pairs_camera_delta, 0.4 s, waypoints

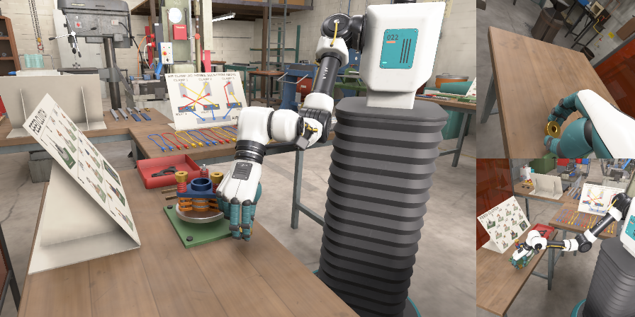R 15 144 633, -1 95 32, -35 30 -89, 20, tips 15 29 124, 24 64 125, 7 64 126, -9 40 58, -21 40 52. Base. Camera 373, 1 -95 -33

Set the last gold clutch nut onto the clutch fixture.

position x=-9 y=-73 z=-11 rotation rx=+0.0 ry=-2.8 rz=-1.0 grip=-15 thumb thumb_x=+2 thumb_y=+20 thumb_z=-7 index index_x=-1 index_y=-10 index_z=-3 middle middle_x=-1 middle_y=-11 middle_z=-4 ring ring_x=-1 ring_y=+1 ring_z=-1 little little_x=+0 little_y=+0 little_z=+0 | base forward=+0 left=+0 turn_left=+0.0
